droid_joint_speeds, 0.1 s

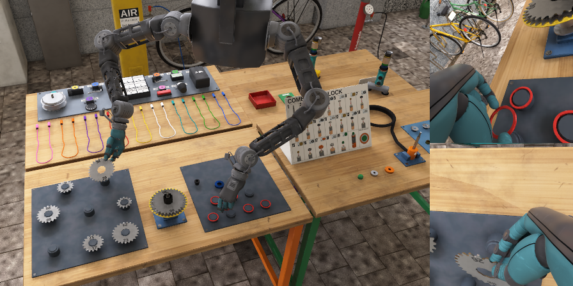R joints 7 73 -40 111 23 -41 -118, 520 -429 102, 97 -9 -23, -23 2 -97, 0, tips 15 42 124, 24 53 125, 5 54 124, -10 43 56. L joints 59 32 -86 78 39 -41 44, 628 108 50, 3 -1 -100, -94 35 -3, 23, tips 17 -20 107, 16 -72 108, 6 -44 66, -10 -41 59. Torso joints 458. Base. Camera 1690 255 1303, -74 -14 -65, -20 98 2

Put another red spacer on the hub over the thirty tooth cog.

[0.00, 0.00, 0.00, 0.00, 0.00, 0.00, 0.00, 1.00, 0.000, 0.000, 0.000, 0.000, 0.000, 0.000, 0.000, 0.000, 0.000, 0.000, 0.000, 0.000, 0.10, -0.34, 0.08, -0.03, -0.28, -0.25, 0.29, 0.92, 0.000, 0.000, 0.000, 0.000, 0.000, 0.000, 0.000, 0.000, 0.000, 0.000, 0.000, 0.000, -0.001, 0.000, 0.000, 0.00]
